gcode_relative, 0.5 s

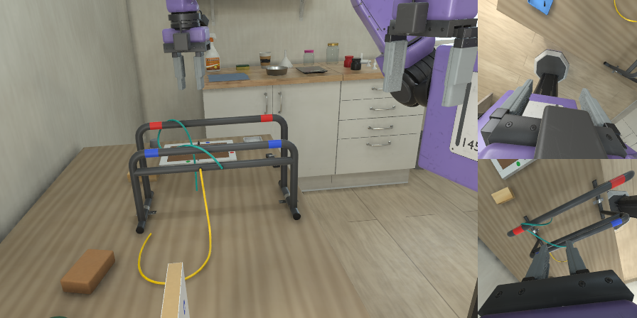R 502 -492 331, 0 0 -100, -85 53 0, 34. L 290 -44 371, 0 0 -100, 0 -100 0, 94. Base. Camera 721 328 487, -34 -86 -38, -92 39 -4

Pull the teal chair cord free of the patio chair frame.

T1 G91 G1 X39.7 Y-13.5 Z-33.6 A-0.3 B-0.2 C21.1 S34.2
